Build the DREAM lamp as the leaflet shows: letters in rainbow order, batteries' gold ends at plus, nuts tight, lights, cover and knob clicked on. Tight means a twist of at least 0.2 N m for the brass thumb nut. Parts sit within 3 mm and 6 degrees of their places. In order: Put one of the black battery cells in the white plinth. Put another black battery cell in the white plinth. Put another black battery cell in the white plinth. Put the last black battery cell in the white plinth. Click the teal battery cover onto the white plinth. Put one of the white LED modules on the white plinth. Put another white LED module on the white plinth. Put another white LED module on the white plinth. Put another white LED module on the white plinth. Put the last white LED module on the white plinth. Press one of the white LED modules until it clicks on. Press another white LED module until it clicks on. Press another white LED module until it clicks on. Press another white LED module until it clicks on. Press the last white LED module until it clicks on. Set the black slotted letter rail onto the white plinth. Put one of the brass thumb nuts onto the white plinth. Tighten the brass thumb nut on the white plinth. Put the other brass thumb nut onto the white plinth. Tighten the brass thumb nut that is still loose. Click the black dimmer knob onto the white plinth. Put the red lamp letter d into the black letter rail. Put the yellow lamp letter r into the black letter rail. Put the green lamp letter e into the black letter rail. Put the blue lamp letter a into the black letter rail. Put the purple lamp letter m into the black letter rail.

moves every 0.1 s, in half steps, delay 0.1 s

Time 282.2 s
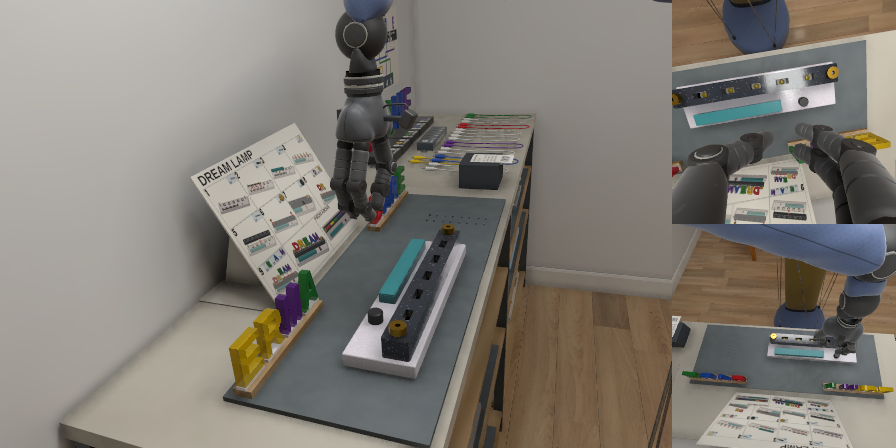C523 R509576459497600496434495425025t500476677i515523678m485523678e570461551

R510478619502550499500e574468563
R509494623502550499500e568494567
R511508624503550497500e563490555
R509520623503550497500e561492550
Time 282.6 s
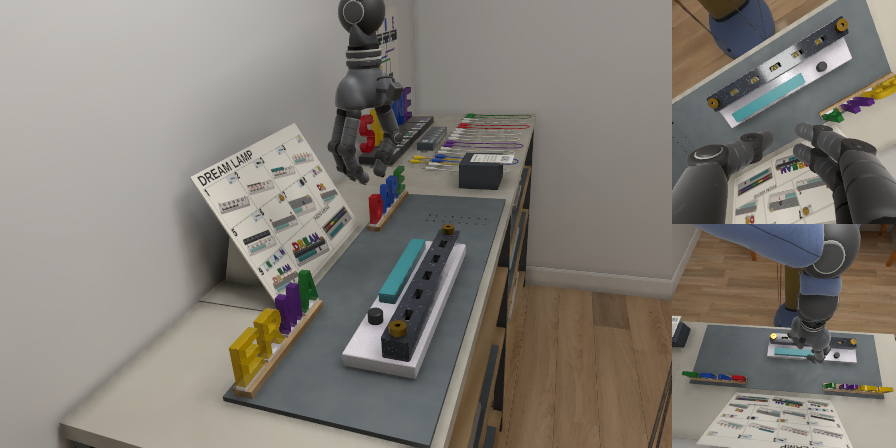C523 R511573486498600498412497453025t500475677i515523678m485523678e586456564

R508524619502550499500e557514556
R510534617502550499500e553536561
R510540617502548499500e549540555
R511546615502546499500e547544553
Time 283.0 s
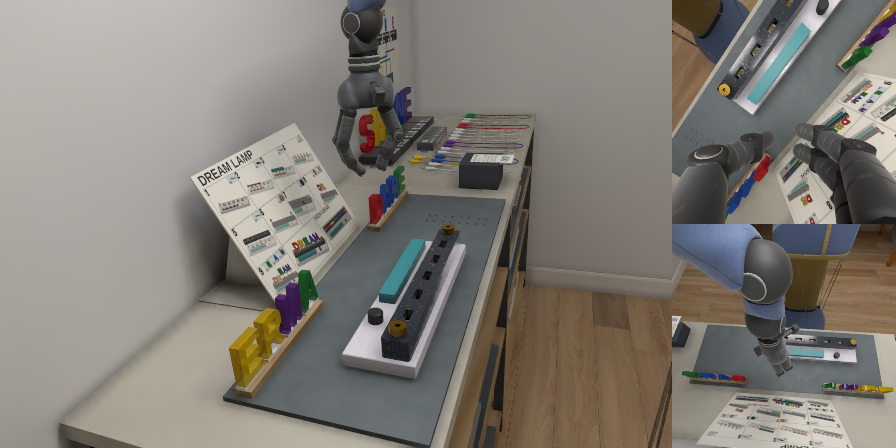C523 R513579512499600499401499489025t500475677i515523678m485523678e598461576

R510550611502546499500e541548547
R509556607502544499500e539550544
R507560600502542501500
R506556581502534501500e528560535
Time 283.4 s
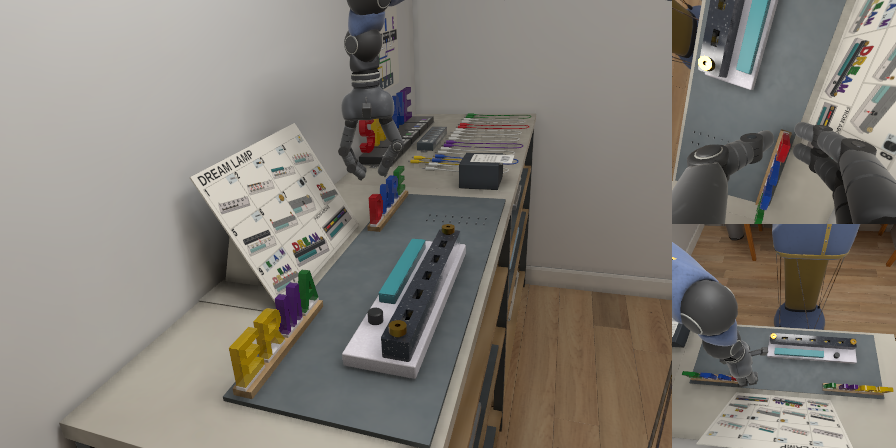C523 R515591536500600499402500522025t500475677i515523678m485523678e606471585

R507550562502526501500
R504536537502516501500
R502524515502508501500
R502512501
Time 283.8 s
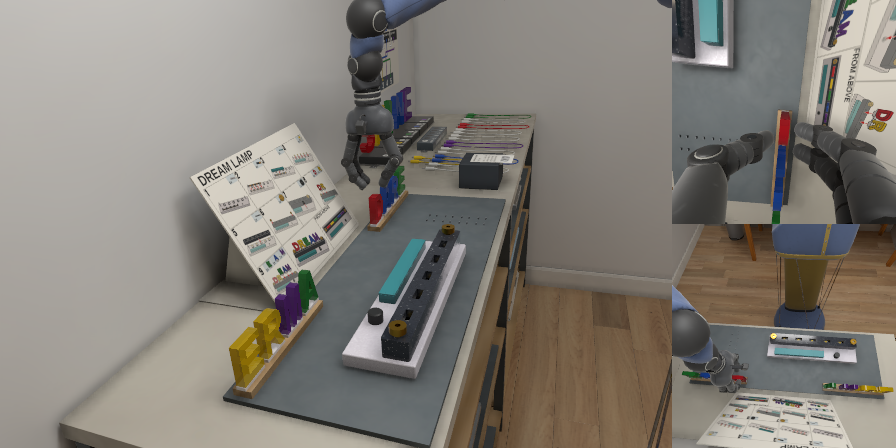C523 R516601549500600499408500538025t500475677i515523678m485523678e609478589

R501506496
hold
hold
hold
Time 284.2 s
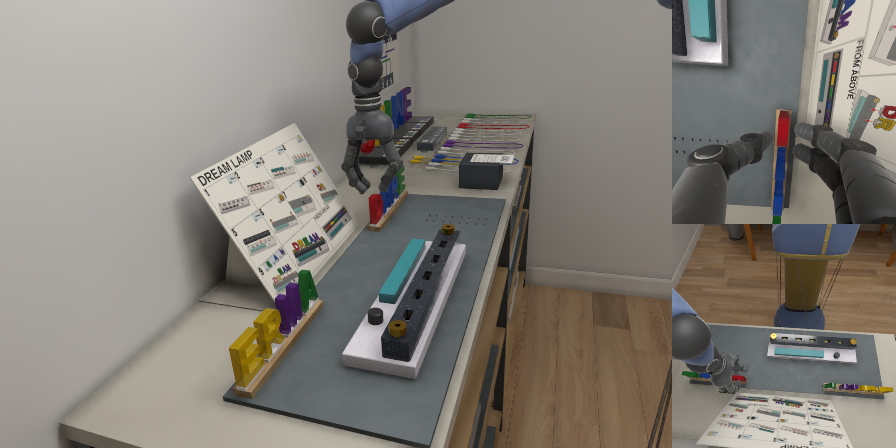C523 R516603549500600500408500539025t500475677i515523678m485523678e609479589

hold
hold
R501512496
R501526496
R501530496
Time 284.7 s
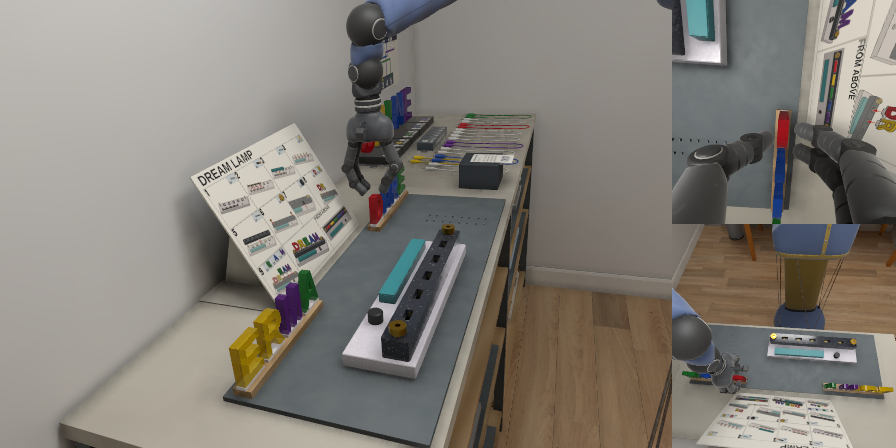C523 R516606549500600500408500539025t500475677i515523678m485523678e608481589

R501524496
R503514497
hold
hold
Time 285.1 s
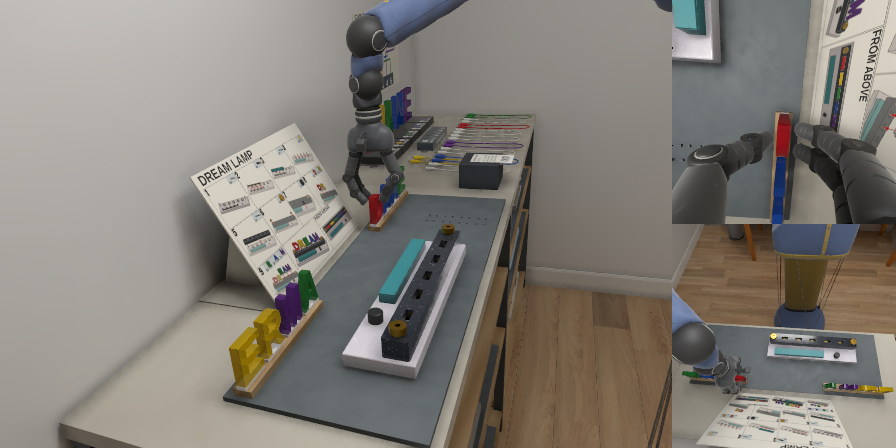C523 R516610549500600500408500539025t500475677i515523678m485523678e608483590

Rt500504500i500495500m500496500
Rt500505500m500495500
Rt500505500i500494500m500495500
Rt500505500i500494500m500495500
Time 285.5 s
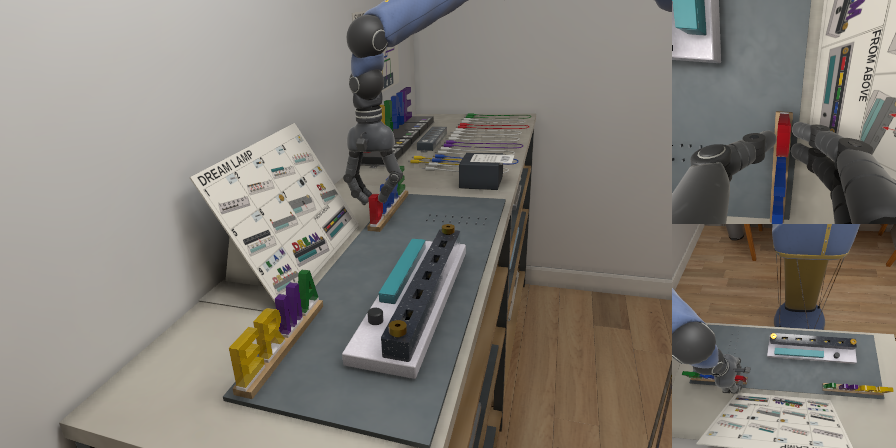C523 R516610549500600500408500539017t500480677i515518678m485519678e608483590

Rt500505500m500495500
Rt500503499i500497499m500497499
Rt500510495i500492496m500493496
Rt500517492i500487494m500488494
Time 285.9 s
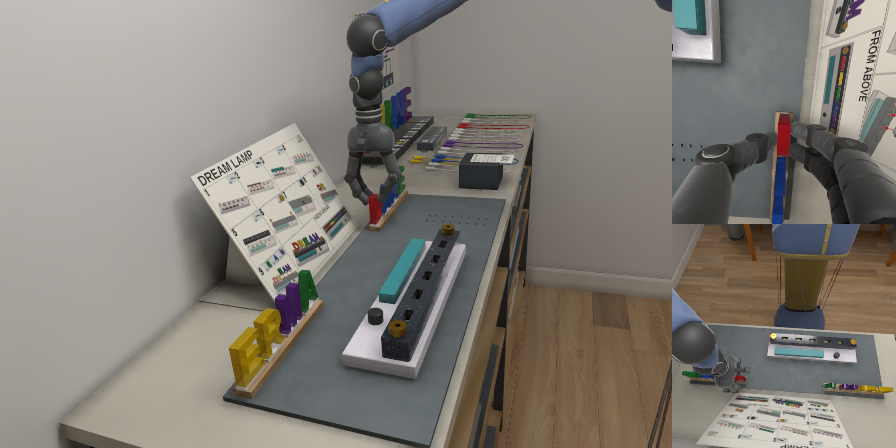C523 R516610549500600500408500539012t500482677i515516678m485517678e608483590

Rt500518492i500486494m500487495
Rt500518492i500486494m500486495
hold
hold
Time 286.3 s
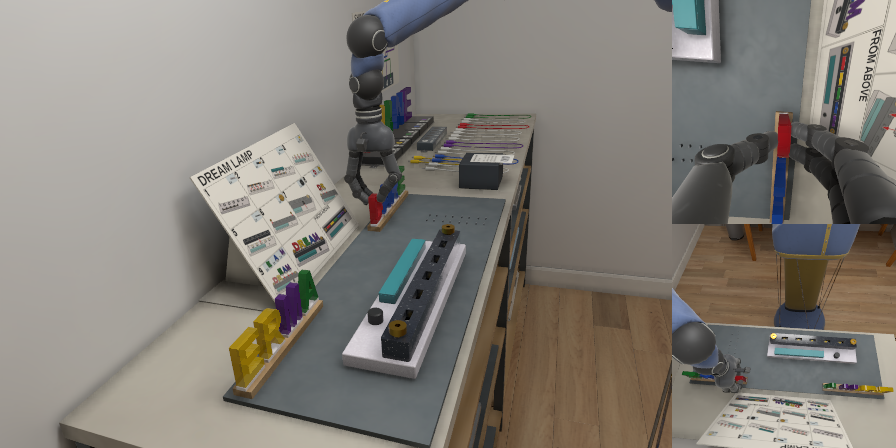C523 R516610549500600500408500539011t500483676i515516678m485516677e608483590

R501482496e499490498
R501464496500498500500
R506444487500486500500
R513434477500470500500
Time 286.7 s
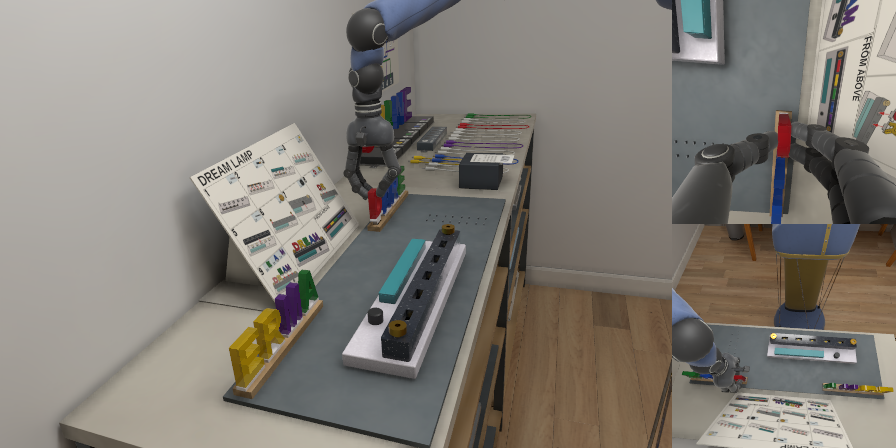C523 R516605548500600500407500537011t500483676i515515678m485516677e608481589

R519434462502446501500e507458491
R525444449500428500500e500456485
R527456443501420498500e499462487
R526466445501418498500e499470489
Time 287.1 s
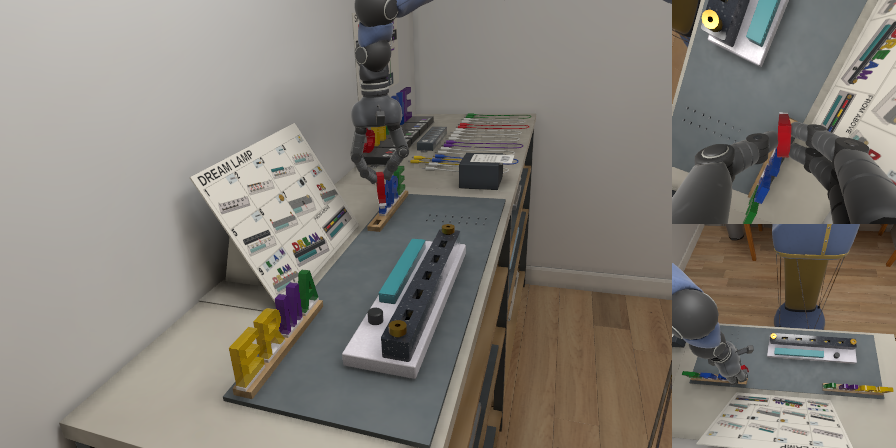C523 R521592538499600500401499488011t500483676i515515678m485516677e610470587

R526474445500418500500e497474489
R527478443498418499500e497476489
R529482442499418498500e493478488
R529484444501420498500e489480487
